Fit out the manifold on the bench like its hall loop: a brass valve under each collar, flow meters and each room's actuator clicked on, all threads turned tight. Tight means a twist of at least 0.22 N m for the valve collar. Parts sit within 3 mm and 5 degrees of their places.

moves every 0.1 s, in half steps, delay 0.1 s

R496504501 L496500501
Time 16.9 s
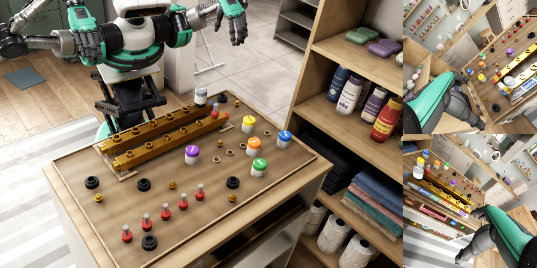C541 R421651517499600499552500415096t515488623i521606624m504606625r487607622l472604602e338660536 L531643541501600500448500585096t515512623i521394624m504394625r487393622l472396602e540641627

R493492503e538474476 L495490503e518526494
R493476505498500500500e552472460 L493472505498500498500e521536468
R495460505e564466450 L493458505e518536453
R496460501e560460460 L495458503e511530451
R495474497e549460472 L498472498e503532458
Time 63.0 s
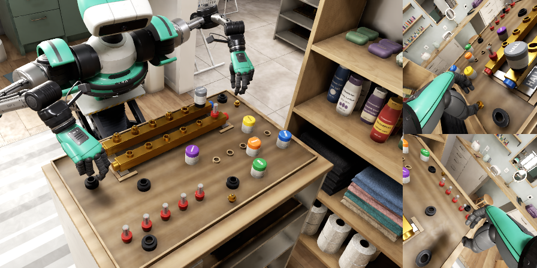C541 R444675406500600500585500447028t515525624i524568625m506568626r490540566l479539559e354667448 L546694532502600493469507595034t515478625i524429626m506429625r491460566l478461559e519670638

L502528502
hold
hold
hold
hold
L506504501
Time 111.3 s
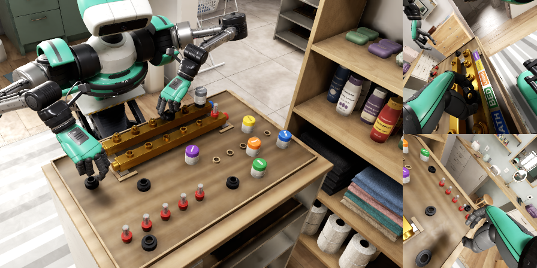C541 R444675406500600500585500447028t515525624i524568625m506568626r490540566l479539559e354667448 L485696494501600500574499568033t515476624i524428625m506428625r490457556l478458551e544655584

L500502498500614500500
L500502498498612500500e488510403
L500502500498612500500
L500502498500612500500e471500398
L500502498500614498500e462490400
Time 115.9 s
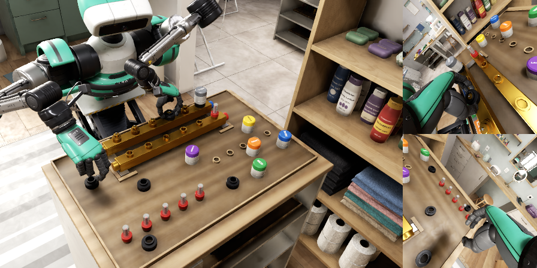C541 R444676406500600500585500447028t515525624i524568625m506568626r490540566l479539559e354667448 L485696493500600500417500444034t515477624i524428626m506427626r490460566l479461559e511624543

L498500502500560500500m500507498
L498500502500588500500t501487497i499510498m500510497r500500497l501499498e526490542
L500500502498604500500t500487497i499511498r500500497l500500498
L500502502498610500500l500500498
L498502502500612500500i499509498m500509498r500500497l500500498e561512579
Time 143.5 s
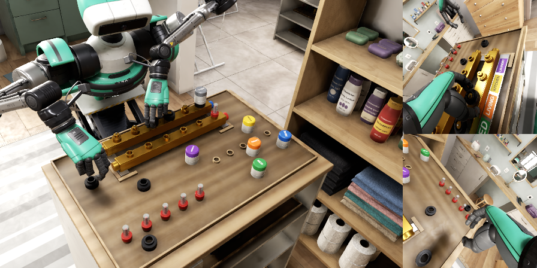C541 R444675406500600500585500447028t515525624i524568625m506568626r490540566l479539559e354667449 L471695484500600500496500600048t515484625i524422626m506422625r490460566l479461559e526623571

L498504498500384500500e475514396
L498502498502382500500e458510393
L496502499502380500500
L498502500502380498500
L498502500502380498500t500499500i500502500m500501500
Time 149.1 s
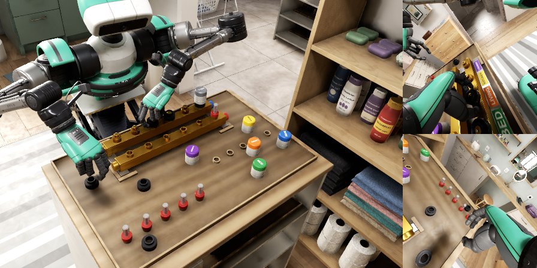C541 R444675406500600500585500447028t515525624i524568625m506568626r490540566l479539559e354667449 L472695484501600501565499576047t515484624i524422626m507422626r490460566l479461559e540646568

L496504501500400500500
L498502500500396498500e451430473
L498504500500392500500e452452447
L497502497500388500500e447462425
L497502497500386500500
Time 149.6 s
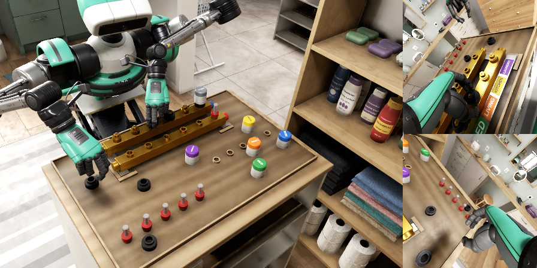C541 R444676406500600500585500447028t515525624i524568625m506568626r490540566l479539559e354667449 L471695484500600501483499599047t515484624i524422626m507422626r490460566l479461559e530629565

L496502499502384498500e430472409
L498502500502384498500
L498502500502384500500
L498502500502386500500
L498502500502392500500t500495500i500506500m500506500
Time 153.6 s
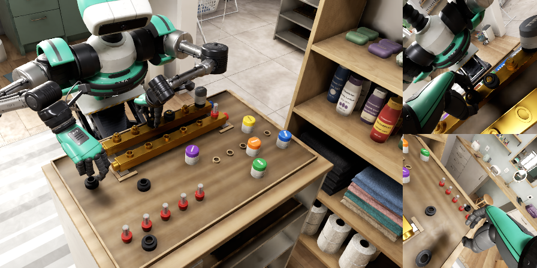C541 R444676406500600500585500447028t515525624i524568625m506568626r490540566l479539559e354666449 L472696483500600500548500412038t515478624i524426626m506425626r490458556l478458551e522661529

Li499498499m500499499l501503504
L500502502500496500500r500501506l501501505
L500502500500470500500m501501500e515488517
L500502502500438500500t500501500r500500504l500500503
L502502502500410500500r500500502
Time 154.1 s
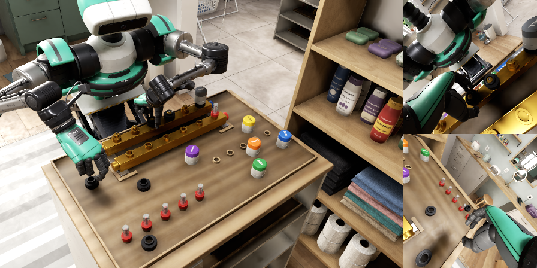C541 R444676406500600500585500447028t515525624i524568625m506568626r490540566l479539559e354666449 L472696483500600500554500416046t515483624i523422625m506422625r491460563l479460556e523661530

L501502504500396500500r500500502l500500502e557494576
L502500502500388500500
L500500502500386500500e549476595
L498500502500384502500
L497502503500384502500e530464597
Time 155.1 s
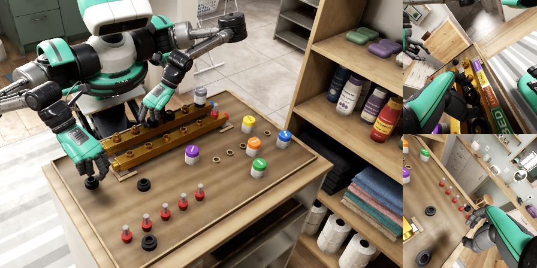C541 R444675406500600500585500447028t515525624i524568625m506568626r490540566l479539559e354666449 L472696484501600501566499575047t515484624i523422625m507422625r491460566l478461559e540647568

L496502501500400500500
L496502499502398500500
L497502497500392500500e445438451
L498502498500386500500e446458427
L498502498500384500500
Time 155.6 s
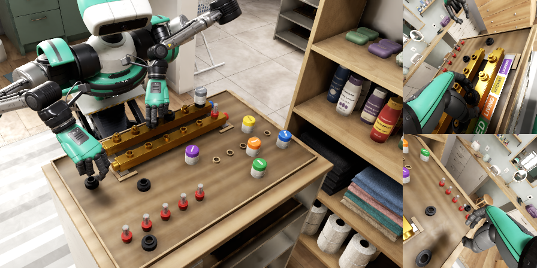C541 R444675406500600500585500447028t515525624i524568625m506568626r490540566l479539559e354667448 L471696484499600501485499599047t515484624i523422625m507422625r491460566l478461559e530629566

L498502498502384500500
L496504499502386498500
L496502499502386498500e428492417
L498502500502384500500
L498504500504390501500t500495500i500504500m500505500
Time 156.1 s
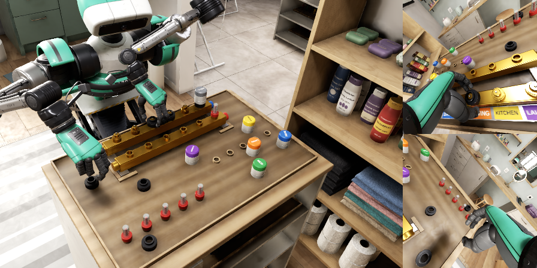C541 R444675406500600500585500447028t515525624i524568625m506568626r490540566l479539559e354667448 L471695483500600499409500542047t515484624i523422625m507422625r491460566l478461559e512622545

L498502500504404501500t500490500i500510500m500511500
L498502502502428500500t500488500i500511500m500511500
L500502502500462500500t499500500i500499500m500500499
L497504503500500500500t500497499i499499500m499502498r500500499l500500499
L497504503502540500500t501489497i499503499m499505497r500500497l501500497
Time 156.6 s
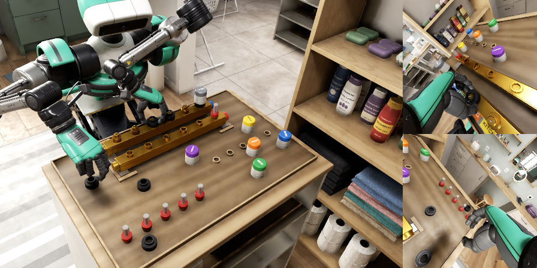C541 R444676406500600500585500447028t515525624i524568625m506568626r490540566l479539559e354667448 L471695483500600499404500473035t515478625i524428626m507427626r491460566l479461559e503625535

L497502503502574502500t502486497i499506499m499507498e531488535
L500502502500598502500t501491498i500508498r500500497
L500502502498610500500i500508499m500507499r499500497l500500498
L500502502498614500500t500490498i500508499m501508499l500500498e575512569
L500502502500614500500t500488497i499509498m501508498r500500497l500499498
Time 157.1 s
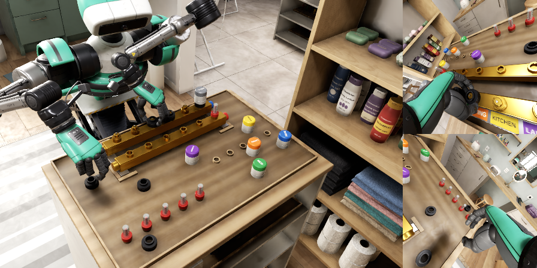C541 R444675406500600500585500447028t515525624i524568625m506568626r490540566l479539559e354666449 L471696483499600500406499534033t516476624i524427625m506428625r490460562l479460556e512625543

L500502502500614500500t500486496i499509498m500509497r500499497l500499498e583538581
L500502502500612500500l500499498
L499502504500612502500t501485497m500508498r500499498l500499498e573562579
L500502502500612502500r500499498l500499498
L500502502498610502500
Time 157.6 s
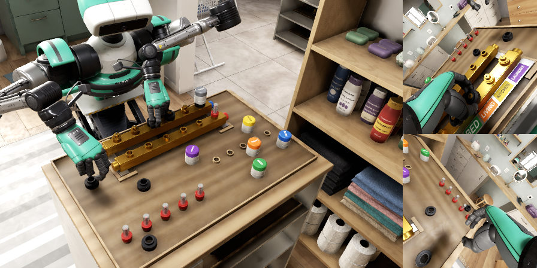C541 R444675406500600500585500447028t515525624i524568625m506568626r490540566l479539559e354667448 L471696484500600501476499597033t515476624i524428625m506429625r490459558l478459552e532635561

L500502502498606502500e536566532
L500502502500604500500r499499499e527570506
L500502500500604500500
L502502500500608500500
L502502500500612500500
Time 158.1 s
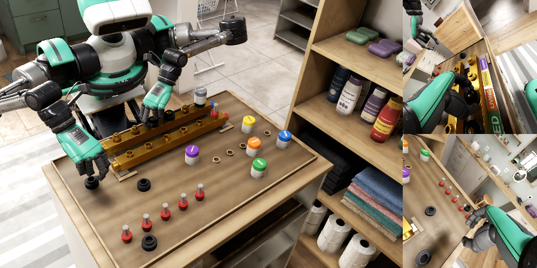C541 R444675406500600500585500447028t515525624i524568625m506568626r490540566l479539559e354666449 L472696484501600501562499578033t515476624i524428625m506428626r490458556l478458551e542653566

L500502500500614500500
L500502500500616502500e474532414
L500502500498616502500
L500502500498614500500t501488497i499507499m500507498r500499500e453510406
L500502500498614498500t501491498i499506499m500506498e445488412
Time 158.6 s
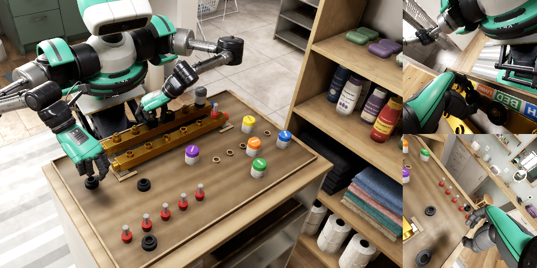C541 R444675406500600500585500447028t515525624i524568625m506568626r490540566l479539559e354666449 L472696483500600500600500492033t515476624i524428625m506428626r489458556l478458551e537665548

L500502500500612498500
L500502500500602500500t501490498e442486430
L500502500500584500500t500492498i500505499m500504499e452482449
L500502500500552498500t500497500i500501500m500501500e469474473
L500502502500522498500t499500500i500499500m500499500
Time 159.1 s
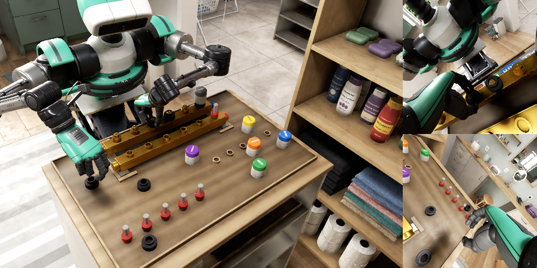C541 R444675406500600500585500447028t515525624i524568625m506568626r490540566l479539559e354667449 L472696483500600500556500417033t516476624i523428625m506429625r490457556l478458551e524663530

Lt500501500i500499500m500498500e496482501
Lt500502500i500498500m500498500
Lt500502500i500497500m500497500
Lt500505500i500495500m500495500r500501501l500501501
Li500497500r500500503l500500503
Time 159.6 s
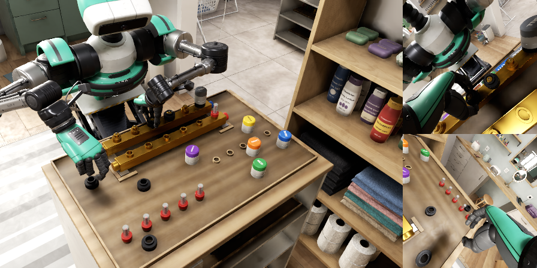C541 R444675406500600500585500447028t515525624i524568625m506568626r490540566l479539559e354666449 L472696483500600500548500412039t515479624i524425625m506426626r490457556l478458551e522660529

Lm500498500r500502506l500501504
L500502500500496500500t500502500r500501503l501503504
L502502500500472500500r500503504l501502504
L502502500500442500500r500502503l501501504
L502500500500414500500r500501503e549496558
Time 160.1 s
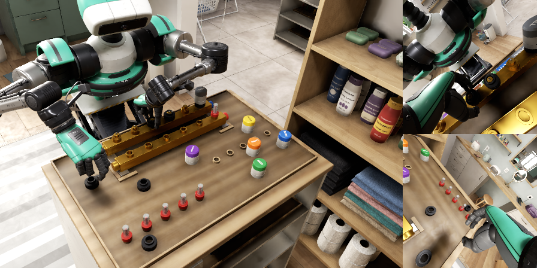C541 R444675406500600500585500447028t515525624i524568625m506568626r490540566l479539559e354666449 L472696483501600500554500416047t515484624i524422625m506422626r490459561l478461556e523661530

L502500502500398500500r500500502
L502500502500388502500e558486590
L499502504498386502500r500499501
L499500504498386502500r500499501e543472602
L499502504500386500500
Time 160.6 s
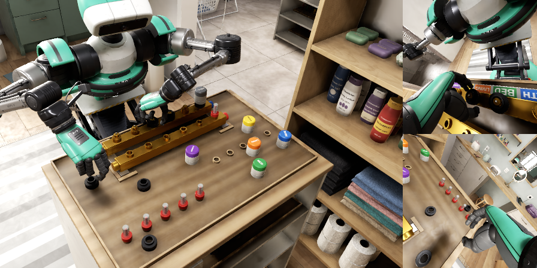C541 R444675406500600500585500447028t515525624i524568625m506568626r490540566l479539559e354666449 L472696483501600500599499486047t515484624i524422625m506422626r490460565l479461559e536659548

L500502502500386502500e518452588
L498502502500386502500
L495500503498390502500
L495500503498396500500e479424540
L496502501500400500500
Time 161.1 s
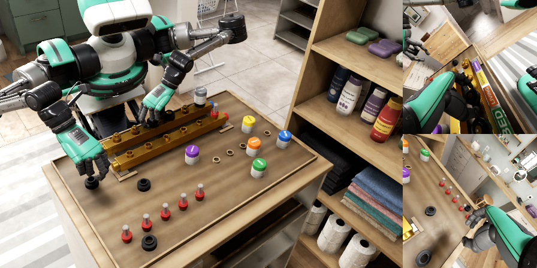C541 R444675406500600500585500447028t515525624i524568625m506568626r490540566l479539559e354667448 L472696484500600501567499574047t515484624i524422625m506422626r490460566l479461559e540648567

L496502499500402500500
L496504499500398500500e447420478
L498502500500392500500e444434455
L498502500502388500500
L498502498502386500500e439464415
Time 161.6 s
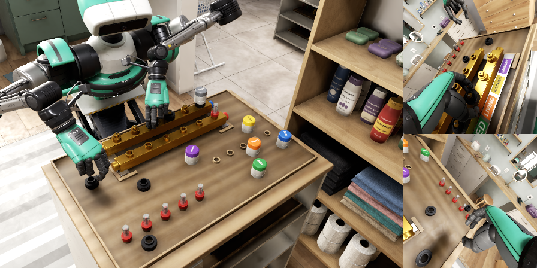C541 R444676406500600500585500447028t515525624i524568625m506568626r490540566l479539559e354667448 L471696484500600500487500599047t515484624i524422625m506422626r490460566l479461559e530630566

L498502498500384498500
L496502499502384498500
L498502500502384498500e425486420
L498502500502384500500
L498504500502390500500t500495500i500505500m500505500
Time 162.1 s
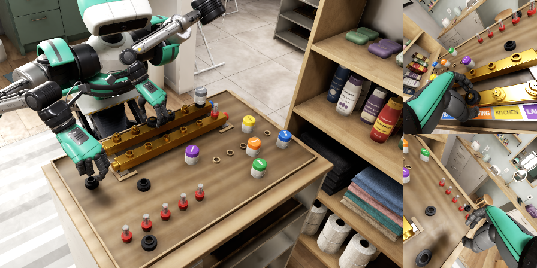C541 R444675406500600500585500447028t515525624i524568625m506568626r490540566l479539559e354667448 L471696483500600499410500544047t515484624i524422625m506422626r490460566l479461559e513623545

L498502500502404500500t500490500i500510500m500511500
L498502500502426500500t500495500i500506500m500506500
L498502502502458500500t500495499i500502499m500502498
L498504502502496500500t501491498i499503499m500505497r500500497l500499498e494494501
L497504503500538500500t501485496i499506498m500508497l501500497e510488519
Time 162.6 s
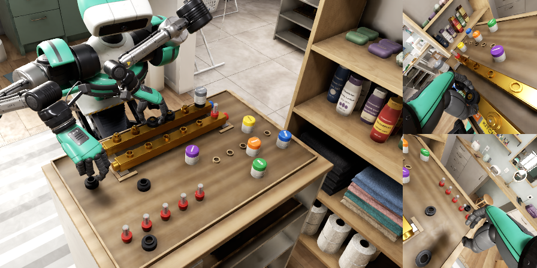C541 R444675406500600500585500447028t515525624i524568625m506568626r490540566l479539559e354667448 L471696483500600500404500473035t515478624i524428625m506427626r490460566l479461559e503625534

L497502503500570500500i499507499r500500497l501499497
L499502504500594500500t500486497i499509499m500509498r500500497l501499498
L500502502500608500500t499487497l500500498e563498561
L500502502500616502500i499509498r500500497l500500498
L499502504500616502500t499486497l500500498e583520579
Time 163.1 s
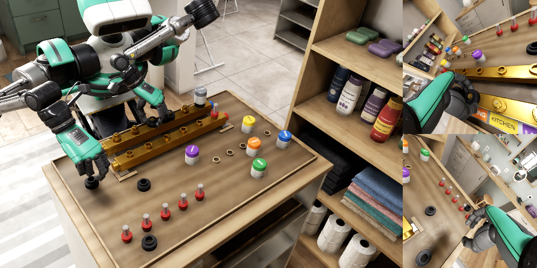C541 R444676406500600500585500447028t515525624i524568625m506568626r490540566l479539559e354667449 L471696483500600500405500531033t516476624i524429625m506428625r490460561l479460555e511624542

L501502504498614500500r500499497l500499498
L501502504498614500500
L501502504498616500500i499507499r500499498l500499498e578564582
L502502502500614502500
L502502502500610502500
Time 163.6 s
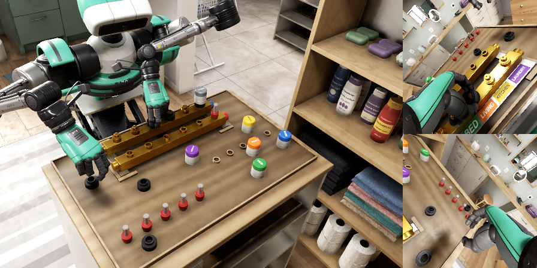C541 R444676406500600500585500447028t515525624i524568625m506568626r490540566l479539559e354667449 L471696484500600501474499597033t516476624i524429625m506428625r490459558l478459552e531634560

L502502500500606502500i499508498r500499499e541564539
L502502500498604502500e532572515
L504502501498604502500
L504502499500608502500
L504502499500612500500
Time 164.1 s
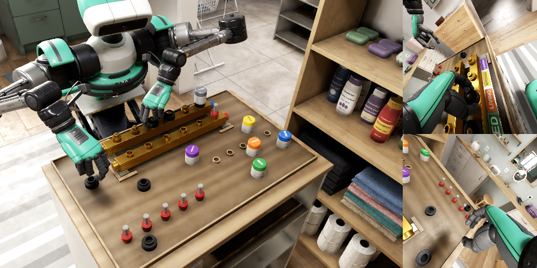C541 R444676406500600500585500447028t515525624i524568625m506568626r490540566l479539559e354667448 L471696484501600500561499579033t515476624i524429625m506428625r490458556l478459551e541652567

L502502498500614500500
L502502498500614502500
L502502498500616502500e463524406
L500502498500616500500t498486496r499499499
L500502498500616498500e443490406
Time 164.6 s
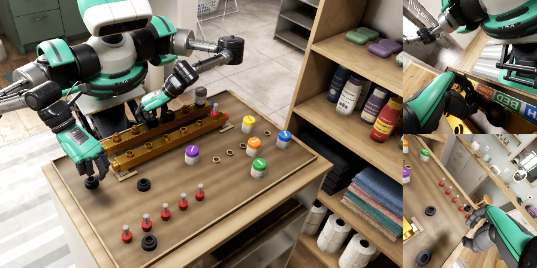C541 R444675406500600500585500447028t515525624i524568625m506568626r490540566l479539559e354667448 L472696484500600499600500495033t517476624i524428625m506428625r490458556l478459551e538665549

L500502498500614498500e437484413
L500502498500602498500t495486496m500507498
L500502502500588498500t497489498i500507499m501506499e448482446
L502502502500556500500t498496499i500503499m500502499e468474470
L502502502500526498500t500499500i500501500m500499500
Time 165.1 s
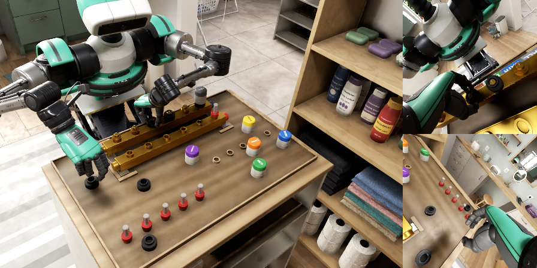C541 R444676406500600500585500447028t515525624i524568625m506568626r490540566l479539559e354666449 L471696483500600499558500419033t517476624i523427625m506429625r490457556l478459551e524663531

L504502501500506498500t501500500i500499500m500498500
Lt501501500i500498500m500498500
L500502500500500500500t501502500i500497500m500498500
Lt500506500i500496500m500496500r500500501l500500501
Lt499506500m501495500r500502504
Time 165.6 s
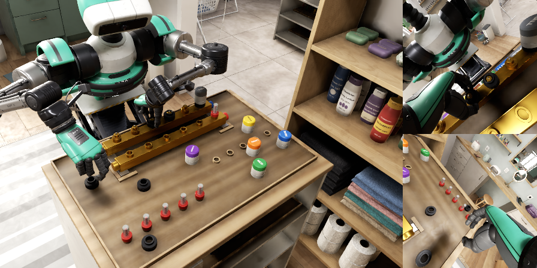C541 R444675406500600500585500447028t515525624i524568625m506568626r490540566l479539559e354666449 L472696483500600500548500412038t517478624i524425625m505426625r490457556l478459551e522661529

Li500499500m501497500r500501503l501502505
L500502502500490500500t499502500r500502506l501501503e505488507
L500502502500466500500t499501500l501503504e518488520
L502500502500442500500r500500504l501502503
L502502502500424500500r500499503
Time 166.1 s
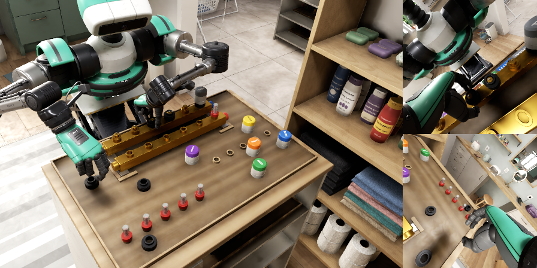C541 R444675406500600500585500447028t515525624i524568625m506568626r490540566l479539559e354667449 L472696483500600500556500417047t516484624i524423625m506422625r490460562l478460556e524660531

L502500502500422502500t499495500i500505500m500505500r500500503l500499503e543494556
L500502502500428502500t499489500i500510500m500511500l500499502
L500500502500444502500t500492500i500508500m500509500
L500502500500470500500t501493499i499503500m500503499r500500499l500500499
L502502500500490500500t503480494i498508498m500508496r500500497l500500498
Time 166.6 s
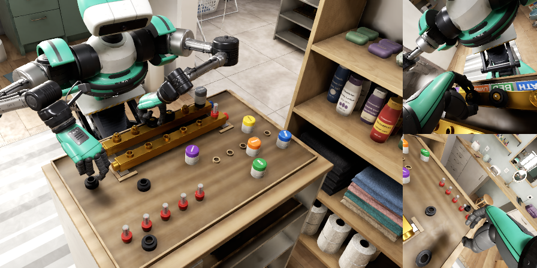C541 R444675406500600500585500447028t515525624i524568625m506568626r490540566l479539559e354667448 L472696484500600500593500464035t514478625i524429626m506428626r490460566l479461560e533660543

L500502500500498500500t505467487i498515495m499515493l501500497
Lt505465486i498517494m499517493r500500497
L500500500500498500500t506464486i498521494m499520493r500500497l501499497
L500500500500510500500
L500500500500532500500t507464486r500500497l501499498e483494476
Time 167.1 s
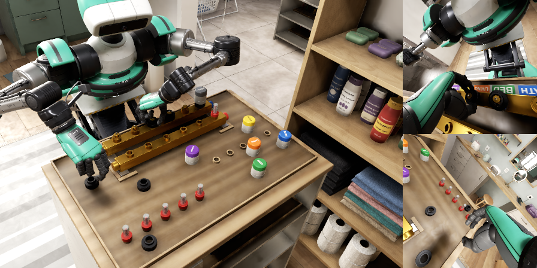C541 R444675406500600500585500447028t515525624i524568625m506568626r490540566l479539559e354667448 L472696483500600500595500468031t513475623i524429625m506428625r490460562l479461556e534660544

L500502500500558500500t507466487i497519494m500518493r500499497l500500498
L500502500500576500500t505473491i497516496m500514495l500500498e457492444
L500502500500582500500t502469489i497518495m500515494r500499497l500500498
L502502502500576500500t498466486i497520494m500516494l500499498
L502502502500558500500t495465485m501516493r500499498
